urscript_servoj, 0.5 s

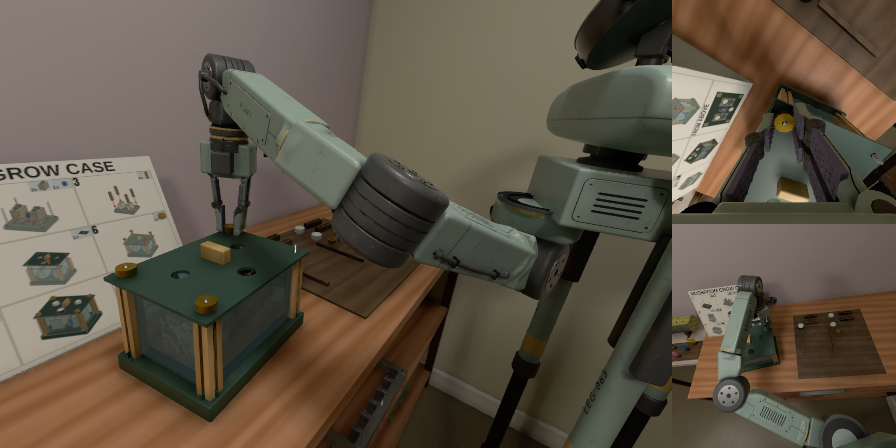R joints -57 108 73 84 73 108 40, 746 116 177, 0 0 -100, -95 -32 0, 22. Torso joints 616. Base. Camera 401 586 395, 27 -90 -34, -94 -32 11
servoj([-0.9941, 1.8794, 1.2791, 1.4584, 1.2809, 1.8820, 0.6941])
rq_move(208)
set_torso([0.616])
set_base([0.000, 0.000, 0.0000])

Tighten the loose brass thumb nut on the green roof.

servoj([-0.9922, 1.8819, 1.2839, 1.4584, 1.2784, 1.8783, 1.7918])
rq_move(233)
